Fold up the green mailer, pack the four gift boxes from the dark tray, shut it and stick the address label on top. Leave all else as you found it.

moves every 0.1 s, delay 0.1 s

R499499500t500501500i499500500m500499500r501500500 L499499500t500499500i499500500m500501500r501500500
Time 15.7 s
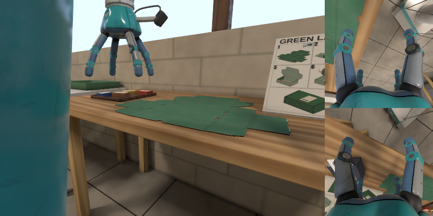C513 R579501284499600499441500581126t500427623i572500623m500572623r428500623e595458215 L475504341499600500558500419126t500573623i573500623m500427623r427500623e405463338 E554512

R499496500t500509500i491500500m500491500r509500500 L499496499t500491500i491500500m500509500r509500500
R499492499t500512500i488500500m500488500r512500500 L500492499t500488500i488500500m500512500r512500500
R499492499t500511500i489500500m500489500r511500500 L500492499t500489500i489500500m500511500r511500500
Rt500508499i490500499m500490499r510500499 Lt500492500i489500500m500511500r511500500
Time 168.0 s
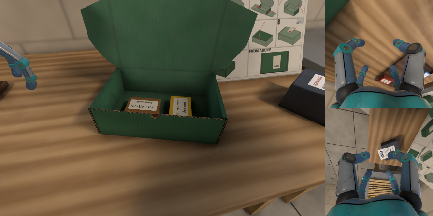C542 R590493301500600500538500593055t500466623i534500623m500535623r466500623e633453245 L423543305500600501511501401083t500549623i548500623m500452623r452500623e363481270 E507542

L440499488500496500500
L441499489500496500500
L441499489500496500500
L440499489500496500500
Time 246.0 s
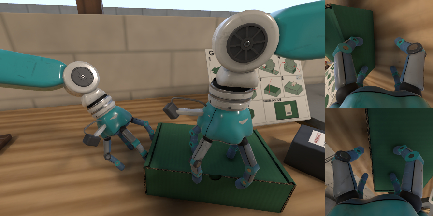C525 R524559303500600501581499558085t500451623i549500623m500549623r451500623e590493280 L483572327554584491430538440090t500552624i552500623m500448623r448500623e397504293 E507525

R510459499502508504500t500512500i488500500m500488500r512500500 L477469503504507504500t500488500i489500500m500512500r512500500
R523458498506519508500t500512500i488500500m500488500r512500500 L474462503510516508500i489500500m500512500r512500500
R536470497509528512500t500512500i488500500m500488500r512500500e554487474 L477465502515525512500t500493500i488500500m500512500r512500500
R543478497511532515500t500512500i488500500m500488500r512500500 L479465503515530515500t500489500i488500500m500512500r512500500
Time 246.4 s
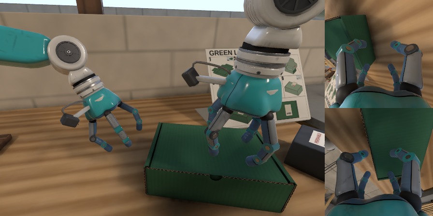C525 R531546303493599508591503541063t500462623i539500623m500539623r462500623e600487277 L474560328544589492417537458069t500541624i542500623m500459623r459500623e392496293 E507525

R542482497511533516500t500512500i488500500m500488500r512500500 L480467502513530516500t500488500i488500500m500512500r512500500
R534487497508526514500t500511500i487500500m500488500r512500500 L483473501510525513500t500493500i495500500m500502500r501500500
R527491497505519511500t500505499i493500498m500493498r507500498 L487479501507519510500t500489496i484500495m500516495r515500495
R523493497504517510500t500516493i477500490m500477490r523500490 L489482501505517508500t500496500i496500500m500504500r504500500e502482502
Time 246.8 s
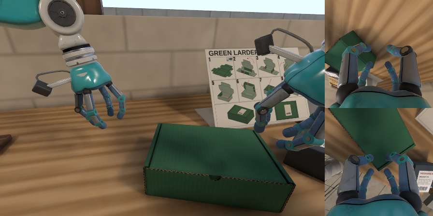C525 R547539303480594528598521501036t500476623i525500624m500525623r475500623e622485260 L465548330523597496403523501048t500530624i531500623m500469623r469500623e391483295 E507525

R523494498505516510500t500503499i496500499m500496499r504500499e521520467 L489482501504516508500t500490497i486500496m500514496r514500496
R525495497505516511500t500512495i482500492m500483492r517500492e519544459 L489481501504517509500t500481491i475500487m500525487r525500487
R528496497505517513500t500494504i507500505m500507505r492500505e514553453 L488481500503518510500t500502501i503500501m500497501r497500501
R530496497505518513500t500504499i493500498m500493498r507500498e508550451 L488480501503519510500
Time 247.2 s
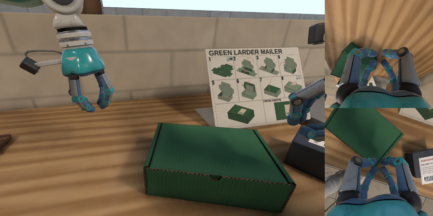C526 R557537302473587540590537479011t500487619i511500618m500511618r489500618e632494245 L460541331509600498404509528012t500514618i511500616m500489616r489500616e392476296 E507525

R533499496504519516500t500493504i510500505m500510505r490500505e505546444 L491485500502515508500
R538502497504521521500e503540436 L496492500r492500503
R544506497503521525500e496538433
R550512498500518530500e489536435
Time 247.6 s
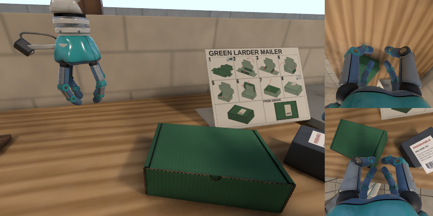C525 R572537301464576555567561458024t500481623i518500622m500518622r482500622e634514221 L456536331500600500410500544038t500526623i526500623m500474623r474500623e393472296 E507525

R555518499497515535500t500499500e486528444
R557520499497513536500i501500500e486519458
R557520499497513536500e485518473
R555519499497513536500
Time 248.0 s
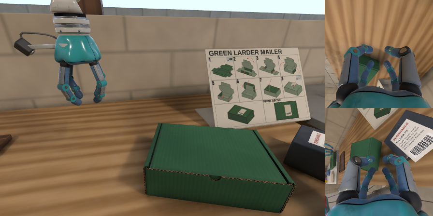C525 R596545301443554563517582446027t500480623i520500623m500520623r480500623e629526197 L456536331500600500410500543039t500526623i527500623m500474623r474500623e393472296 E507525

R553519499497513537500
R553520499496513537500
R544516499497511531500
R523508499499506516500
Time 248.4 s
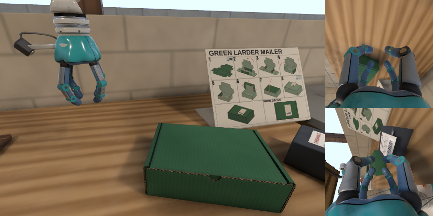C525 R619552300435522573462573444028t500479623i520500623m500520623r480500623e621535196 L456536331500600500410500543039t500527623i527500623m500474623r474500623e393472296 E507525

R506501499
R500499499500500500500
hold
hold
